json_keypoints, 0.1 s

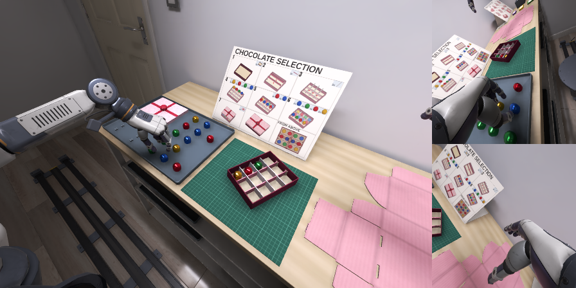R 476 -319 272, 0 0 -100, 100 0 0, 96, tips 15 -12 123, 21 106 124, 4 106 125, -13 107 122, -28 104 102. L 479 306 59, 3 -9 -100, -21 97 -9, 19, tips 15 -23 124, 15 -70 126, 7 -43 74, -10 -40 66, -21 -39 60. Base. Head 15 44. Camera 129 22 482, 69 19 -70, 26 -96 0
{"right": {"points": [476.3, -318.8, 391.8, 418.3, -318.7, 271.8, 534.3, -318.7, 271.8], "thumb": [15.0, -12.0, 123.1], "index": [21.1, 105.6, 124.2], "middle": [4.0, 106.3, 125.3], "ring": [-12.5, 106.7, 121.6], "little": [-28.1, 104.4, 102.2]}, "left": {"points": [475.7, 316.6, 178.9, 474.7, 324.4, 57.6, 482.7, 286.9, 61.3], "thumb": [14.9, -23.3, 124.3], "index": [15.2, -70.3, 125.6], "middle": [6.7, -43.4, 74.0], "ring": [-9.8, -40.5, 66.0], "little": [-21.0, -38.8, 59.7]}, "base": [0.0, 0.0, 0.000], "head": [0.268, 0.773]}

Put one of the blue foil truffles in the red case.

{"right": {"points": [476.4, -318.6, 391.8, 418.4, -318.5, 271.8, 534.4, -318.6, 271.8]}, "left": {"points": [475.8, 316.5, 171.9, 474.7, 324.4, 50.6, 482.7, 287.0, 54.2], "thumb": [15.0, -23.2, 124.3], "index": [15.1, -69.5, 125.5], "middle": [6.6, -43.5, 74.1], "ring": [-9.8, -40.5, 65.4], "little": [-20.7, -38.7, 59.7]}, "base": [0.0, -0.1, 0.000]}
